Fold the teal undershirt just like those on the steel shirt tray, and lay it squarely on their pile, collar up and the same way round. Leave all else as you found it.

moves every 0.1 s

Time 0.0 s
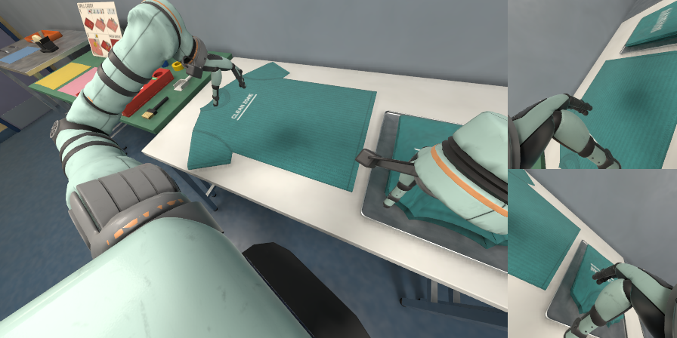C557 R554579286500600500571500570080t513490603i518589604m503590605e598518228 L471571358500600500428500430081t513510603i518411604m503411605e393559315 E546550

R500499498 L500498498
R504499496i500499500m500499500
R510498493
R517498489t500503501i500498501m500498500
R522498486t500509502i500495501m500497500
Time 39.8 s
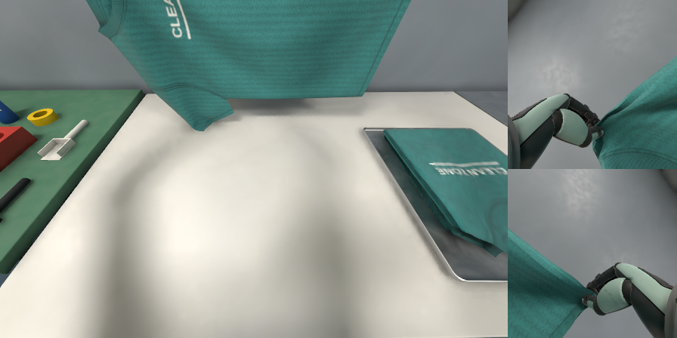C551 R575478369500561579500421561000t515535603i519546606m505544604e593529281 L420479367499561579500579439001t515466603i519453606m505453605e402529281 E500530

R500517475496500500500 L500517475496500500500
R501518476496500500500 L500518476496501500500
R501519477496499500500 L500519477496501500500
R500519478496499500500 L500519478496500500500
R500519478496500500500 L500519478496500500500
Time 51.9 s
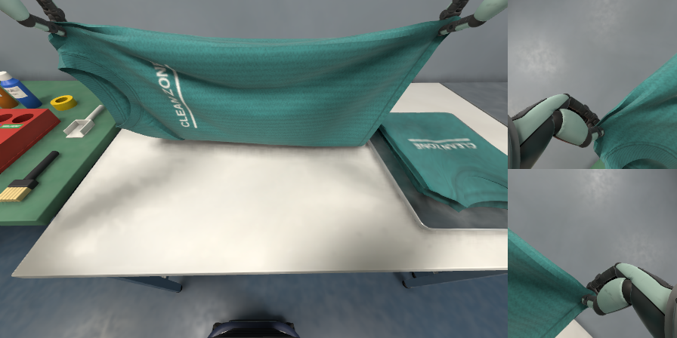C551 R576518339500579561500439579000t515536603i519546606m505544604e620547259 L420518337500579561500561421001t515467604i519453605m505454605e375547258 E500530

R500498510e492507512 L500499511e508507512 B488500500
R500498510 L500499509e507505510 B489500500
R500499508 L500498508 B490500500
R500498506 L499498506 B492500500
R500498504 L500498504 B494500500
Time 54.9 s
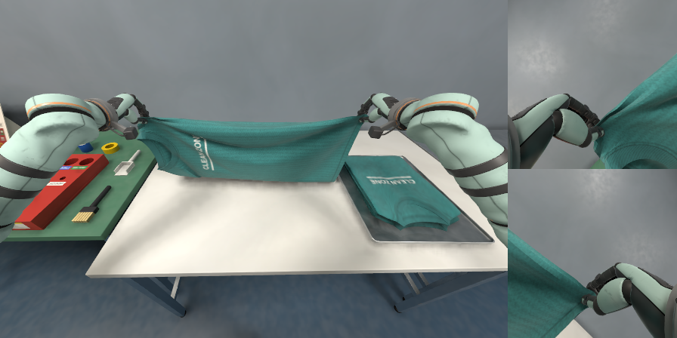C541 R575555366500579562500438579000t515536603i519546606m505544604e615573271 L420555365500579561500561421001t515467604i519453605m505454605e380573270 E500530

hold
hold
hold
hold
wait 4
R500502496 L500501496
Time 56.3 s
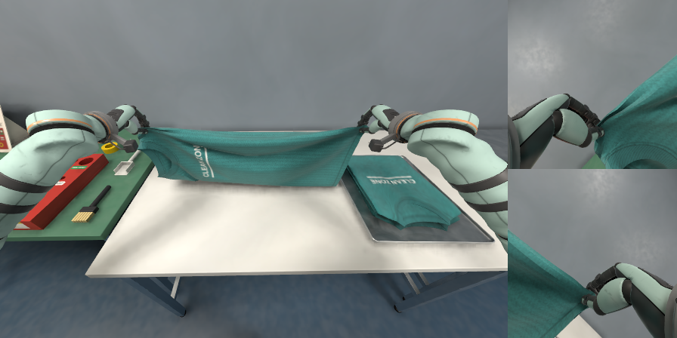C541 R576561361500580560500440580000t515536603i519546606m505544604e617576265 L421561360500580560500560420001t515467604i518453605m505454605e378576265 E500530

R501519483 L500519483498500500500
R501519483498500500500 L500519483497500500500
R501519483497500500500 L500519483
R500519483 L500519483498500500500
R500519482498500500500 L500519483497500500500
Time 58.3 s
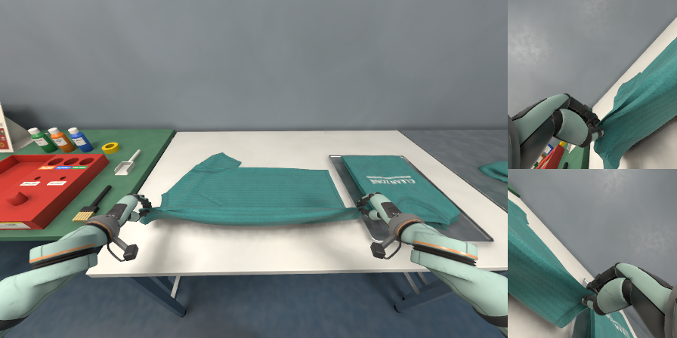C541 R576605325500586551499449586000t515536603i519546606m505544604e622595226 L421605324500586551501551414000t515467604i518453605m505454605e373594226 E500530

R500503495499500500500 L500503495499500500500e500500496
Le500501499
hold
hold
hold
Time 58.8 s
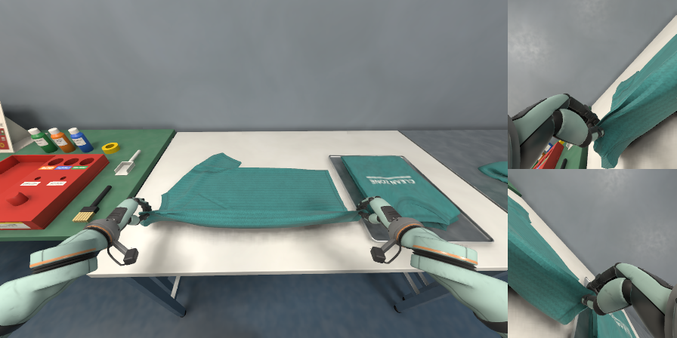C541 R576607324500587550499450587000t515536603i519546606m505544604e622596225 L421606323500587550501550413000t515467604i518453605m505454605e373595225 E500530

hold
R500498499
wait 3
L499499499
R500501496501500500500 L499501497501500500500
R500504493 L500504494
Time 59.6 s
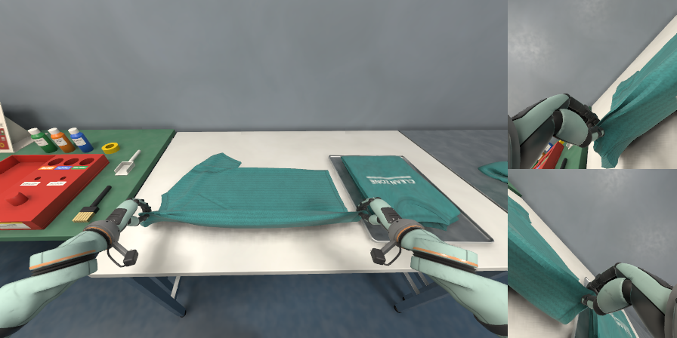C541 R576607323500586550499450586000t515536603i519546606m505544604e622596224 L421607322500586550500550414000t515467604i518453605m505454605e373595224 E500530

R500507491502500500500 L500507492502500500500
R500509489502500500500 L500509491
R500511486502500500500 L500511489503500500500
R500513485503500500500e494507478 L500513487503500500500
R500513485504500500500e492507476 L500513487503500500500
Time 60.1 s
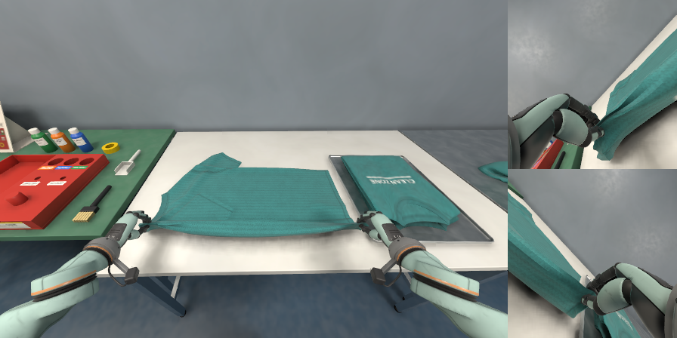C541 R576614316500584555499445584000t515536603i519546606m505544604e619600214 L421614316500584554500554416000t515467604i518453605m505454605e376599215 E500530

R500513484503500500500e490508475 L500513487504500500500
R500514484503500500500e488508474 L500513487504500501500
R500514484504500500500e487508473 L500514487504500500500
R500513484504500500500e486507473 L500513487504500500500
R501512484504500500500e485506474 L500513486503500500500
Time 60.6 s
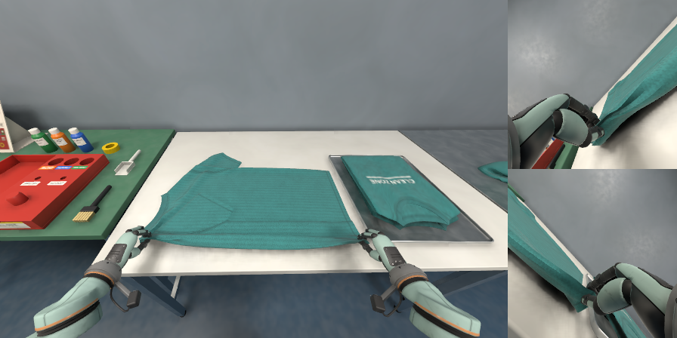C541 R576622308500580560499440580000t515536603i519546606m505544604e612604199 L421621310500580560500560420000t515467604i518453605m505454605e382604202 E500530

R501511485503500500500e485505476 L500511488503500500500
R500510487503501500500e485504479 L500509490503500500500
R500507490503501500500e487503484 L500507491503500500500
R500504492502500500500e490502487 L500504492502500500500
R500502495 L500502496501500500500
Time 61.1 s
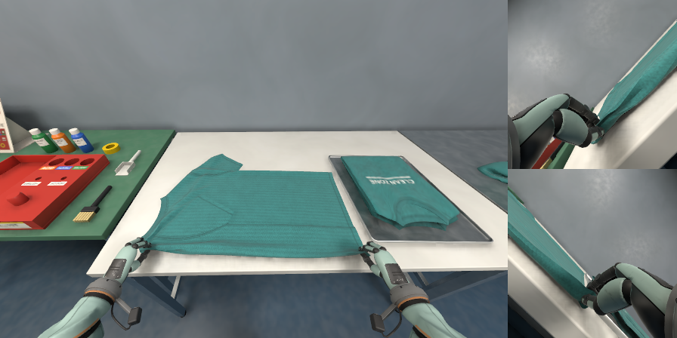C541 R576627303500577564500436577000t515536603i519546606m505544604e605606189 L421626306500577564500564423000t515467604i518453605m505454605e388606193 E500530

hold
hold
hold
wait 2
L500498500
hold
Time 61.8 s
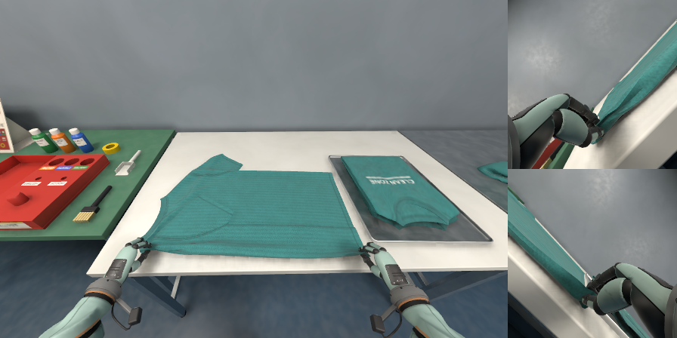C541 R576627303500577564500436577000t515536603i519546606m505544604e604606189 L421627306500577564500564423000t515467604i518453605m505454605e389607193 E500530

hold
hold
R500497499t501524487i497481490m499493496 L500497499t501474487i498519491m499510495
R500495498t500513494i498489495m499497498 L500495498t500485494i498511495m499505497
R500495497t498495500i499504499m499508500 L500495497t498503500i500497499m498494499
R501495497t498494501i499502500m499505501 L500495497t498504501i501498500m498497500
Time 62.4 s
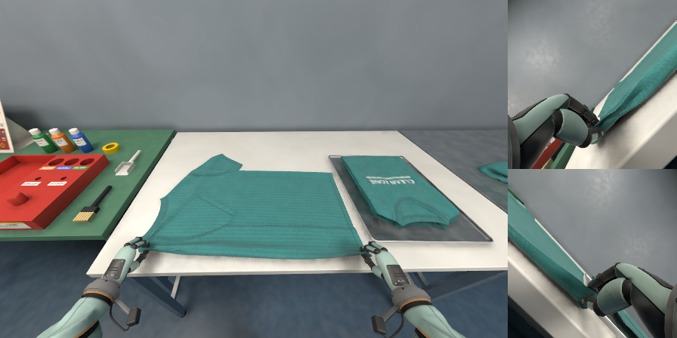C541 R576625302500577564500436577002t514533603i518549605m504548604e605606188 L421625305500577564500564423004t514468604i517451605m504450605e388606193 E500530

R502495496t498488501i499508500m499510501 L500495496500500500500t498511501i501492500m499492500
R502495495499500500500t498492501i499505500m499505501 L498495495499500500500t498507500i500495500m500497500
R505494494498500500500t499491501i500508500m499507500 L494494494498500500500t499510500i500492500m500493500
R510493493497500500500t500497500i500502500m500502500 L490493493497500500500t500502500i500498500m500499500
R516491494496500500500t500494500i500506500m500506500 L485490493496500500500t500505500i500495500m500494500
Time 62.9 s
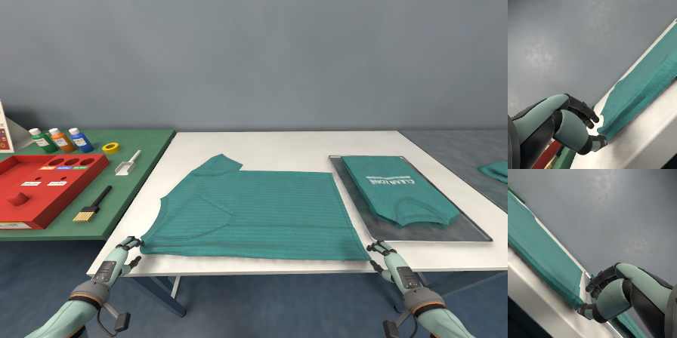C541 R580623299500579561500439579021t512522604i518556605m503556605e609601186 L417623302500579561500561421022t512478604i518443605m503444605e385601191 E500530

R519488496494500500500t500498500i500502500m500502500 L481487496494500500500t501502500i500498500m500497500
R520483501491500500500t500493500i500507500m500507500 L480483501491500500500t501507500i500493500m500492500
R519479507489500500500t500498500i500502500m500502500 L481480507489500500500t500502500i500498500m500498500e465453524
R516477516488500500500t500493500i500506500m500507500 L484477516488500500500t500506500i500494500m500494500e467449537
R512477523487500500500t500498500i500502500m500502500 L488477523487499500500t500502500i500498500m500498500e472448546
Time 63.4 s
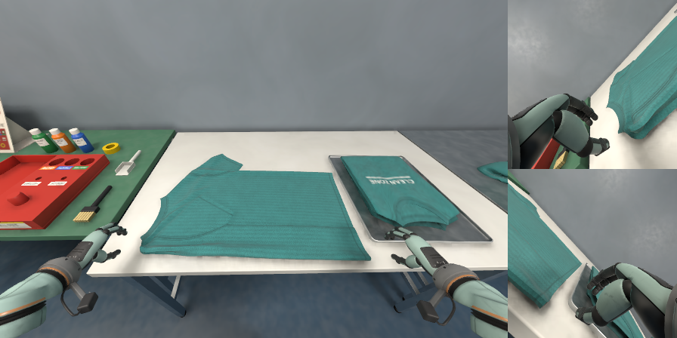C541 R590613303499590544499456590036t512515604i518564605m503564605e626578197 L407613306500590544500544410036t513485604i518436605m503436605e368579202 E500530

R506480527487500500500t500494500i500505500m500505500 L494479527487499500500t500505500i500495500m500495500e480447553
R501484526488500499500 L498483527488500500500t500504500e488452549
R500489516493501499500 L499489516493500500500
R500494504498501500500 L500495503498500500500
R500497497
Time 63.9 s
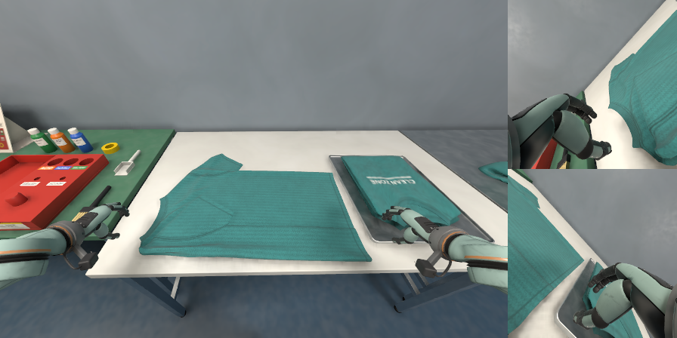C541 R591608311500595531500469595044t512511604i518567605m503567605e633559215 L406608314500595531500531405043t513489604i518433605m503432605e362559220 E500530

hold
L500498499
hold
R500500501
hold
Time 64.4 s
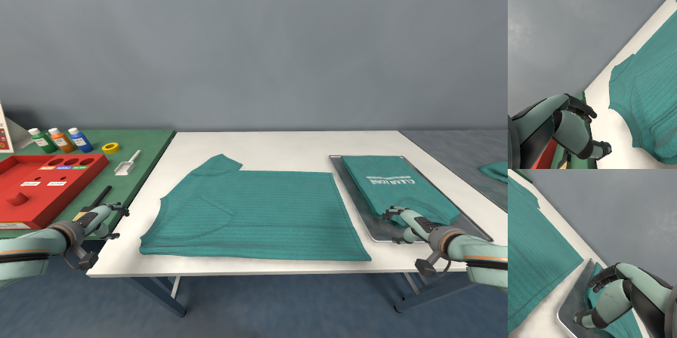C541 R591608312500595531500469595044t512511604i518567605m503568605e633560216 L406608314500595531500531405044t513489604i518433605m503432605e362559220 E500530

hold
hold
B504500500
B516499500
B531497500
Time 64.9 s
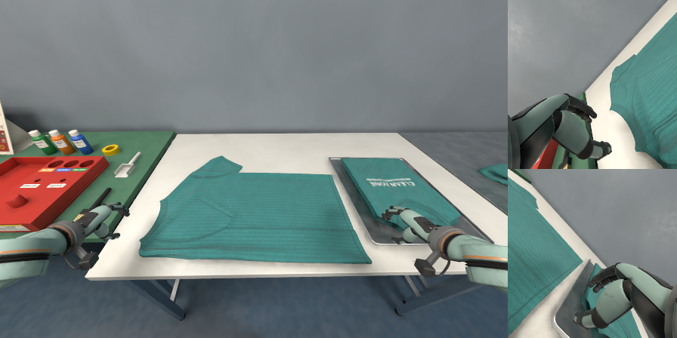C541 R591608313500595532500468595044t512511604i518567605m503568605e633560217 L406607316500595532500532405044t513489604i518433605m503432605e362560221 E500530

B543496501
B549495501
B548495500
B541496500
B528498500
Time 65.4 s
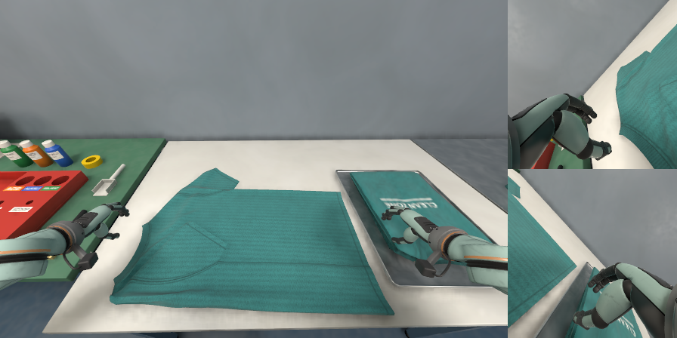C542 R590609311500595531500469595044t512511604i518567605m503568605e633559212 L406608313500595530500530405044t513489604i518433605m503432605e362559216 E500530

B512499500
hold
hold
hold
hold
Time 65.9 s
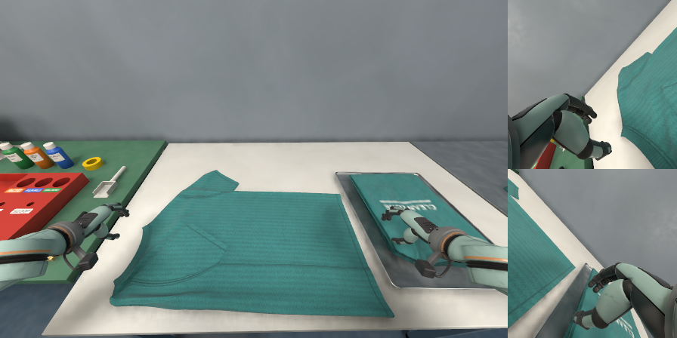C541 R591608312500595531500469595044t512511604i518567605m503568605e633560217 L406608315500595531500531405044t513489604i518433605m503432605e362559221 E500530

hold
hold
hold
hold
hold
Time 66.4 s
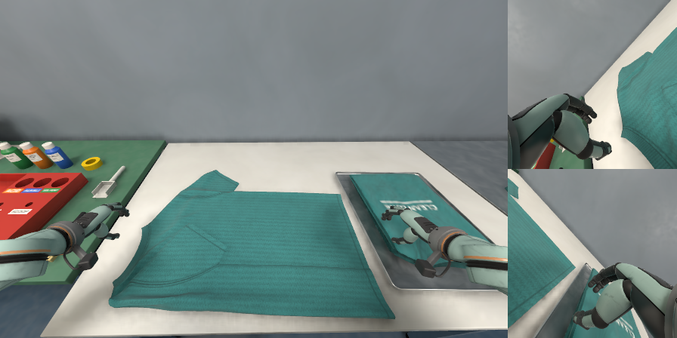C541 R591608312500595531500469595044t512511604i518567605m503568605e633560216 L406608315500595531500531405044t513489604i518433605m503432605e362559220 E500530

R498499504499500500500 L504499506499500500500
R496499508 L508499513i500499500
R495500512498500500500 L512499521498500500500
R493500515497500500500 L516499526497500500500m500499500
R492500518496500500500 L519498530496500500500
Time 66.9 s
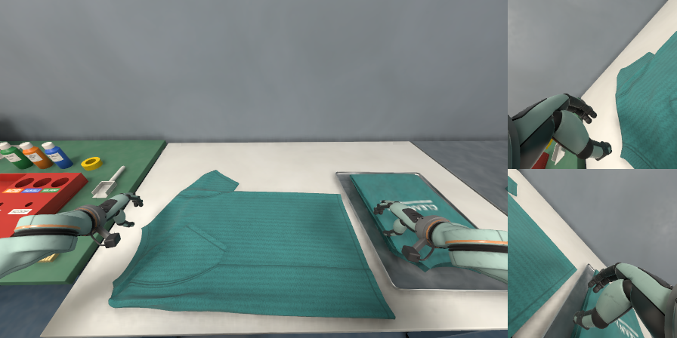C541 R588609318500596527500473596044t512511604i518567605m503568605e633558225 L413608325500596527500527404044t513489604i518432605m503432605e363562233 E500530

R491500520496500500500 L522499533496500500500t500501500
R491500520496500500500 L524499535496500499500
R491501520496500500500i500501500m500501500 L524500536496500499500i500499500
R491501520495499500500 L524501535496501500500
R490502520495499501500 L524501535496501500500t500501500m500499500
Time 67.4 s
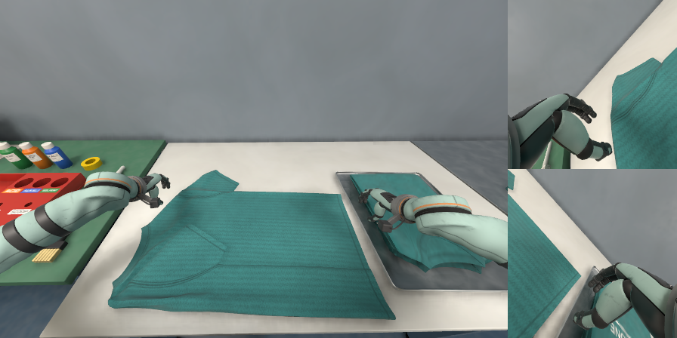C541 R583611330500598518500482598045t512511604i518568605m503568605e631565240 L426609345500598518500518402046t513490604i518431605m503431605e373577257 E500530

R491503520495500501500 L524501535495500500500
R492503520495500500500 L524502535495500500500i500499500
R493504519495500500500 L524504535495500500500
R493505518496500500500 L524505534495500500500t500501500m500499500
R494507518497500500500 L524507533497499499500
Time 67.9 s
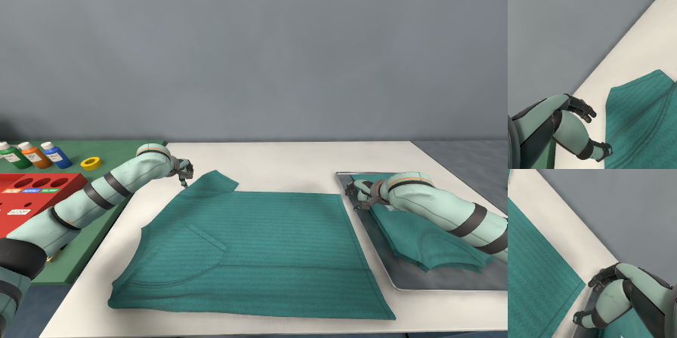C541 R578614341500600508500492600045t512511604i518568605m503568605e625573253 L439612364500600507500507400048t512491604i518431605m503430605e391581278 E500530

R494509517497500500500 L524510532498499499500i500499500
R495510516497500500500 L523513532498500500500
R496512515498500500500 L522516530498500500500
R496513513498500500500 L519517525498500500500
R497513510498500499500 L515517520499500500500t500501500
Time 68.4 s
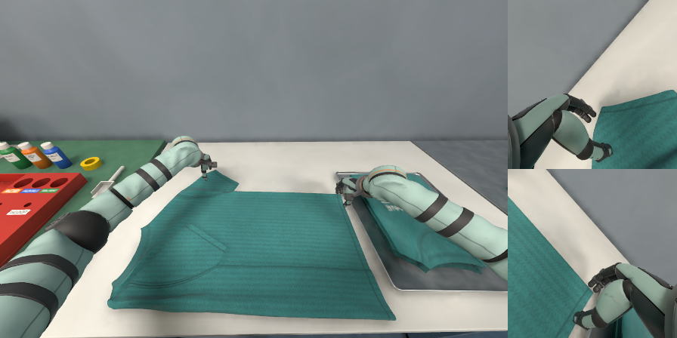C541 R576622349500600502500498600045t512511604i518568605m503568605e618579262 L452620381499600501499501400049t512491604i518430605m503430605e412580291 E500530

R498509507499500499500 L512515514499499499500
R499507503499500500500 L508512509
R499503501 L503507504500500500500
hold
hold
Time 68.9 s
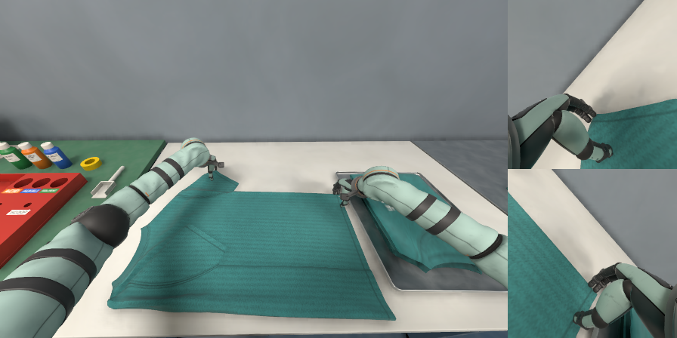C541 R576625351500600500500500600045t512511604i518568605m503568605e616582264 L455625385500600500500500400049t512492605i518430605m503430605e422580294 E500530

R500498499
hold
hold
R499498498 L499499498
R499497498
L499499498
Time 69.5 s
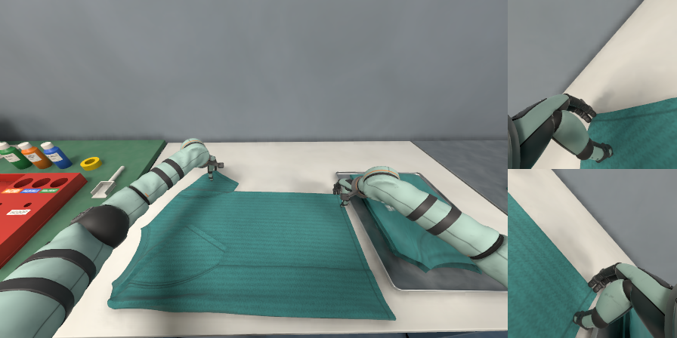C541 R576625351500600500500500600045t512511604i518568605m503568605e616581264 L455625385500600500500500400049t512492605i518430605m503430605e421580294 E500530

hold
hold
hold
R499503498 L500502497
R499507498 L500506496
R500507498 L499507496
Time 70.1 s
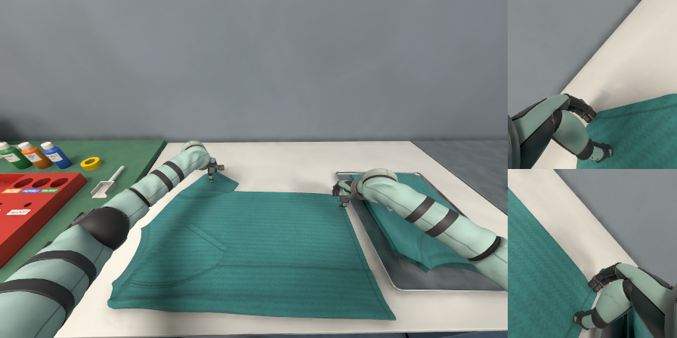C541 R576627351500600500500500600045t512511604i518568605m503568605e616582264 L455628384500600500500500400049t512492605i518430605m503430605e421581294 E500530

R500505499t501501500 L499505498t500498500i500502500m500501500
R499502498t501505500i500497500m500498500 L499502498t500495500i500504500m500502500
Rt501511499i500493500m500497500 L499501497t501487499i499508500m500504500
R500501498t502520497i500487499m500493499 L499501497t502477496i499515498m500508499
R500501498t503528492i500482496m500489498 L499501497t503470491i499521495m500512497
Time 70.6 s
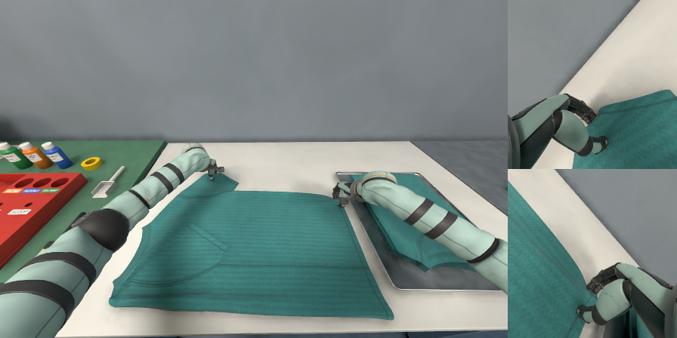C541 R576628350500600500500500600024t514524603i518559605m503563604e616583264 L455629384500600500500500400024t514475603i517441604m503436604e421582294 E500530

R499500498t502522493i500485496m500490498 L499501497t502479494i500516496m500511498
R499499497t500510497i500492498 L500500497t500492498i500507499
R500499497t499498501i500499500m500499500 L500499496t499503502i500499501m500501501
R500499497t499489504i500504502m500502502 Lt499511504i500494502m500497502
R500499497t498484505i500508502m500503502 L499499497t498516504i501491502m500496502
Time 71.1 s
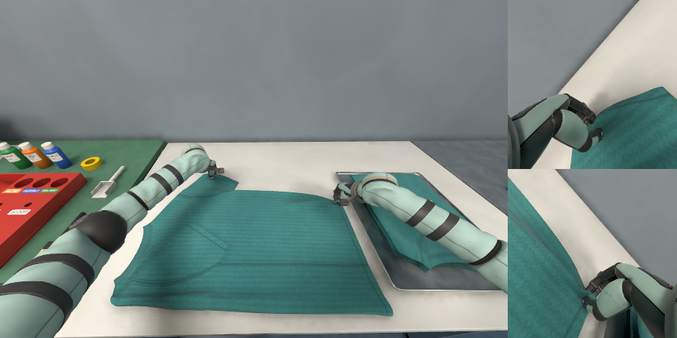C541 R576629349500600500500500600011t514531601i518552604m503557604e616583263 L455629383500600500500500400012t514470602i517447604m503443604e420583293 E500530

R500499497i500506502m500501502 L499499497i501493503m500498502
Rt499490503i500505502 L499500497t499510502i501495502
R499500498t500496502i500500501m500499501 L500501497t500503502i500500501m500501501
R499501497t500504500i500498500m500499500 L500501497t500496500i500502500m500501500
Rt501512497i500493498m500496499 L499501497t501488498i499507498m500503499
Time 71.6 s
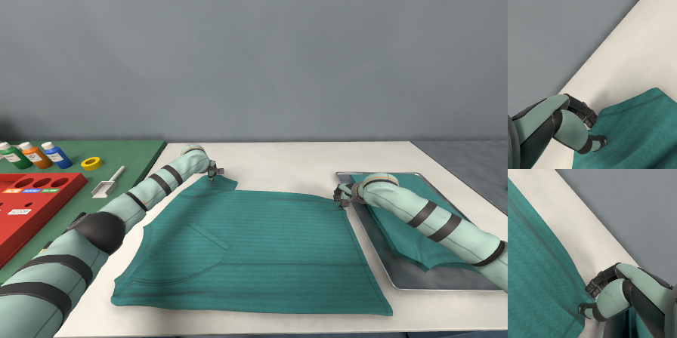C541 R576628349500600500500500600019t512525604i518556605m503557605e617583262 L455628382500600500500500400022t512477604i518443606m503442605e419583293 E500530

R499501497t502519494i499488496m500494498 L499501497t502479493i499513496m500507497
Rt502520492i499487495m500493497 L499501497t503474489i499517494m500509497
R500500498t503520490i499487495m500492497 L499500497t503478489i500514494m500509497
R500499497t502518491i500488495 L499499497t503481491i500514495
R499499497t503519490i500486494m501495498 L499499496i499514494m501506498
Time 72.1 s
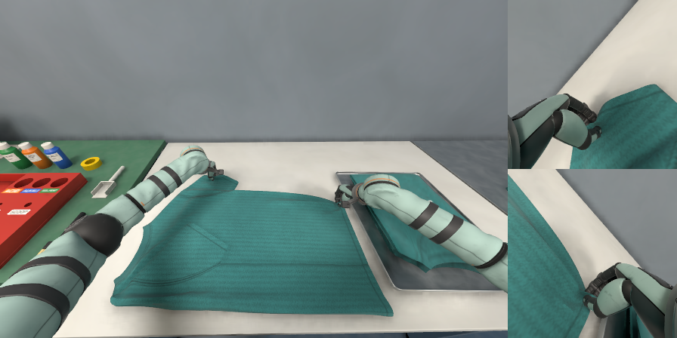C541 R576629347500600500500500600000t514537601i517549603m503549603e617583261 L455629380500600500500500400000t513463601i518450604m503450603e418584292 E500530

R499499497t503520489i500485494m501495498 Lt503480490i499516494m501506498
R499499497t503521489i499484494m500494498 L500500497i499517493m501507498
Rm500494498 L500500497t503480489
R500499497i498484493m500493498 L500500497t503479489i498518492m500508497
Rt503522488i499483492 L499500497
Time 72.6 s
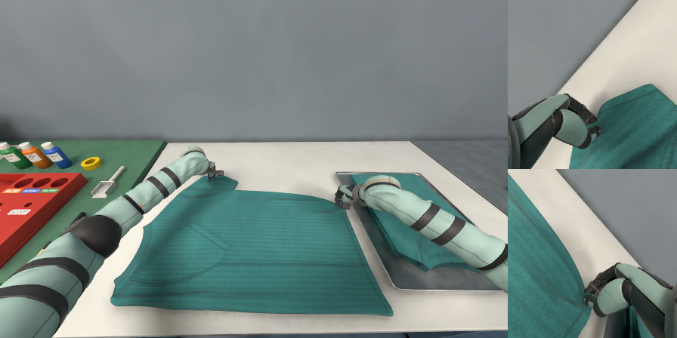C541 R576628346500600500500500600000t513537602i517549604m503548603e618583261 L455629379500600500500500400000t512463601i515450604m504451604e417584291 E500530

Rm500493497 Li501519492
Ri501482492 Lt504478488
Lm500508497
Rt505523488
R499500499m501493497 Lt503477488i493514494
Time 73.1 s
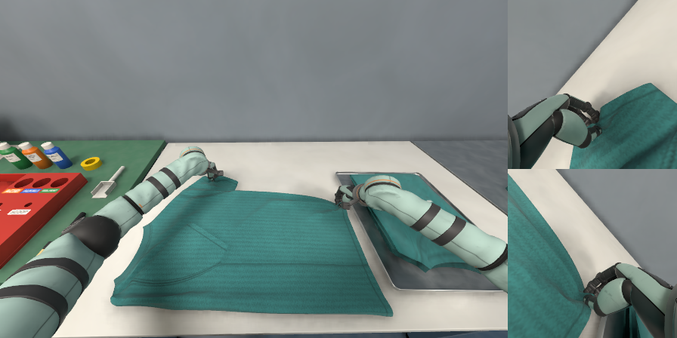C541 R576628346500600500500500600000t513538602i519547604m503547603e618583261 L455629379500600500500500400000t513463602i523455603m503451604e416585291 E500530

Lm501509496
Rt504523487 Li494515493
Ri497483492m501492497 Lt505477487i497517492
Lm500510496
hold
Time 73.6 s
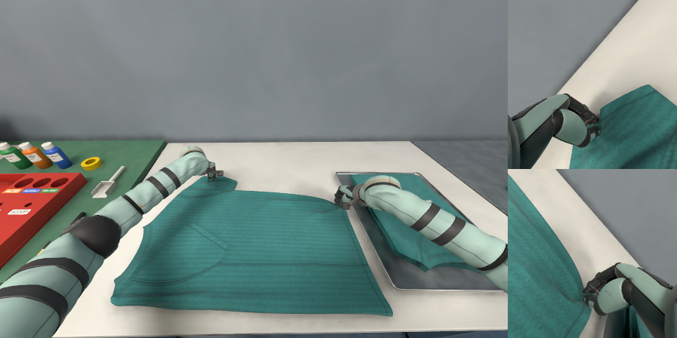C541 R576628346500600500500500600000t513538602i520547604m504547604e618583261 L455629379500600500500500400000t510462602i517453604m503451605e416585292 E500530

R499498499i497483492 L499497499501500500500i499518491
R499496499501500500500t504523487 L499492498t507476487
R499494498503500500500 L499486496502500500500
R499491497504500500500 L499481494503500500500
R500489497504500500500 L500478491503500500500m502511495
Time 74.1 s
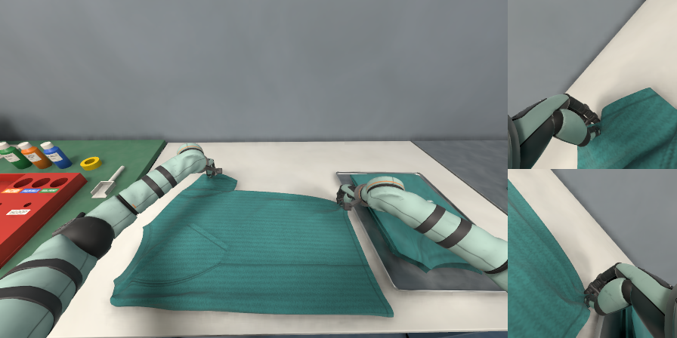C541 R576626346500600505500495600000t511538602i517547604m504547604e619582259 L455622377500600504500504400000t511462602i519453605m502451605e413584290 E500530

R499488496505500500500 L500476490504500500500
R499488496505500500500 L500476488504500500500
R499489496505500500500 L499477487504500500500i497518491
R500489495507500500500 L499478485505500500500e486496495
R500490494507500500500 L499480482506500500500t505476486
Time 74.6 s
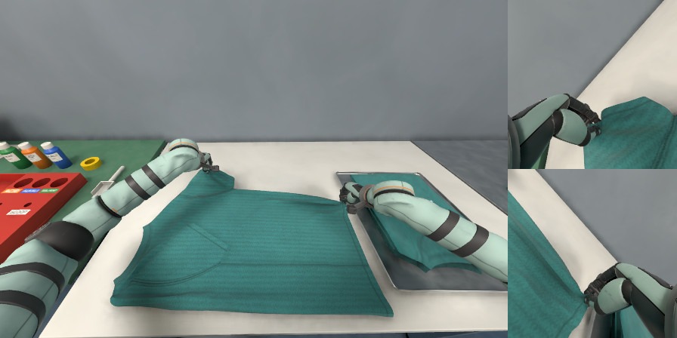C541 R576620344500599516500484599000t511538602i517547604m504547604e621581255 L455610371500599513500514401000t512462602i520454605m504451605e406583287 E500530

R500490493507500500500i500482491m500492496 L499481480505500500500
R499490492507500500500 L498482480505500500500
R499491492506500500500 L499484480504500499500
R500491492506500500500 L499485479504500500500
R500493492506500500500 L498486477504500500500
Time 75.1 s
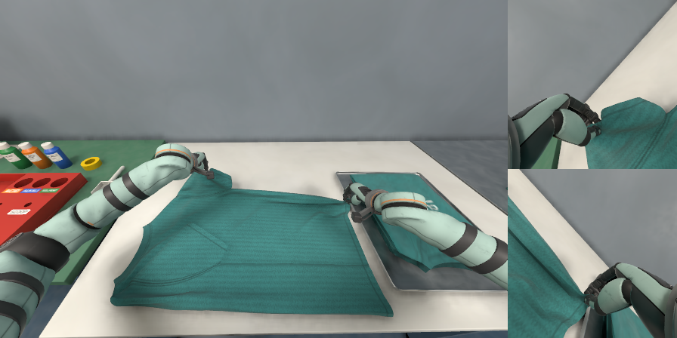C541 R576616341500596528500472596000t511538602i516547604m504546604e624581249 L454601360500597523500523403000t512462602i520454605m505451605e398583282 E500530

R499493491506500500500 L499487476505500500500
R499494490506500500500 L499490476505500500500
R500495490507500500500 L499492475505500500500
R500497490507500500500 L498496474505500500500
R499499490507500500500 L499499474504500500500
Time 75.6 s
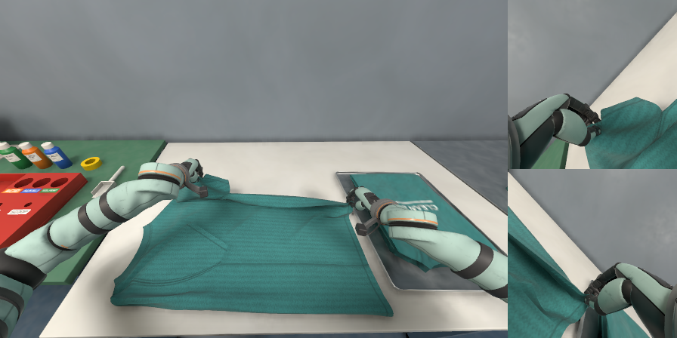C541 R576614336500592540500460592000t511538602i516547604m504546604e626582242 L454597347500594533500533406000t512462602i520454605m505451605e391585276 E500530

R499500489506500500500 L499500474504500500500e490503488
R500499489506500500500e501504487 L499501474504500500500
R500500488506500500500e501505487 L499502474504500500500
R499500488506500500500e499508486 L498503474504500500500
R499501489506500500500 L499505475504500500500
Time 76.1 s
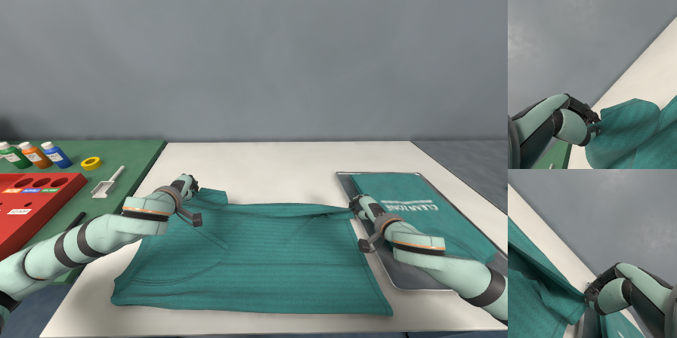C541 R576614331500587550500450587000t511538602i516547604m504546604e626586234 L453599333500591541500541409000t512462602i520454605m505451605e386588268 E500530

R500501489506500500500 L499506475504500500500
R500501489505500500500 L499507477504500500500
R499501490504500499500 L499506481503500501500
R499501493503500499500 L499506485502500501500
R500500495502500500500 L499505489
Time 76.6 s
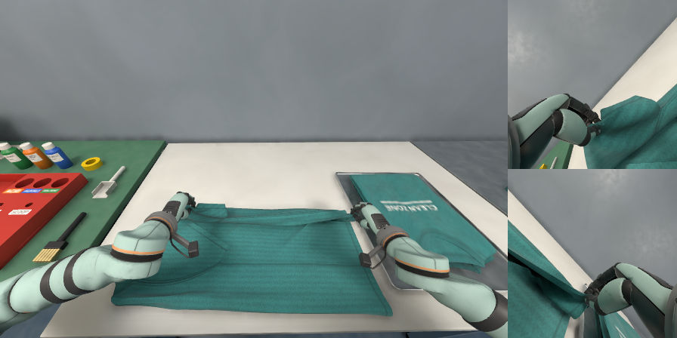C541 R576616327500582557499443582000t511538602i516547604m504546604e625590227 L453603323500588547500547412000t512462602i520454605m505451605e383593261 E500530

L500502494
R500499498501500500500
hold
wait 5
Rt505523487
R499499501 L499499500 B499500500
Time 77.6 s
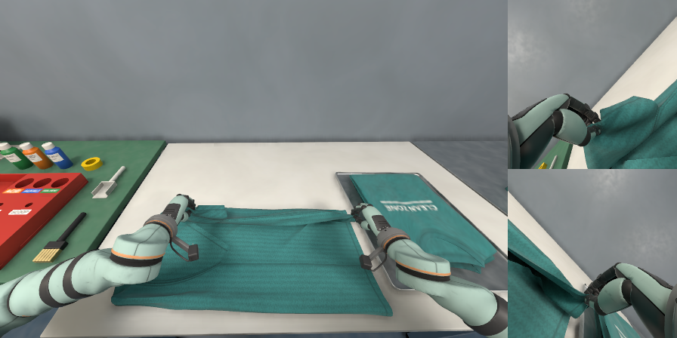C541 R576616326500582557499443582000t511539602i516547604m504546604e625591225 L453604322500589546500546411000t512462602i520454605m505451605e383594260 E500530

R499499503 L499499502 B497500500
R500498504 L500498504501500500500 B495500500
R500497505 L500498506 B493500500
R500498508 L500498508 B491500500
R500498510 L500498509e500495507 B489500500
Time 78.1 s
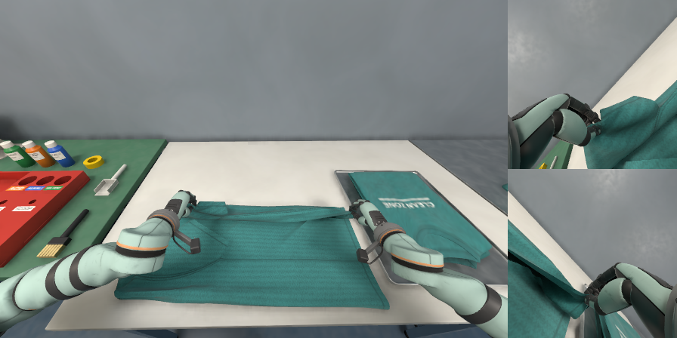C541 R576616330500582557499443582000t511539602i516547604m504546604e624592229 L453604326500588547500547412000t512462602i520454605m505451605e384593262 E500530

R499498511 L499498511 B488500500
R500498512 L499499512 B487500500
R500498513 L500498513 B486500500
R500498514e497500515 L500498514 B485500500
R499498514e497499515 L499498514 B485500500
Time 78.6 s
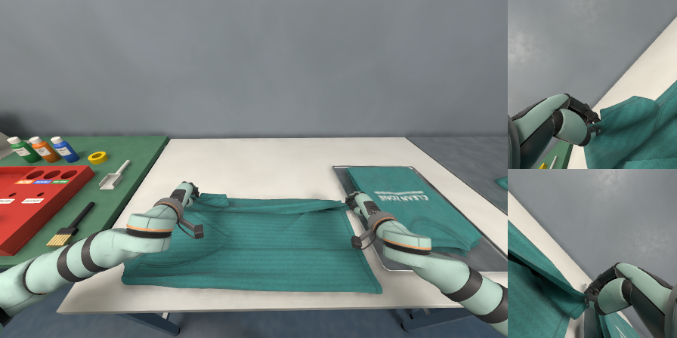C541 R576616338500582557499443582000t511539602i516547604m504546604e623592235 L453604334500588547500547412000t512462602i520454605m505451605e384591265 E500530

R499498514e497501514 L499498514 B485500500
R500499513 L500499514 B485500500
R500498513 L500499513 B485500500
R500497512 L500498512 B487500500
R500498510 L499498510 B488500500
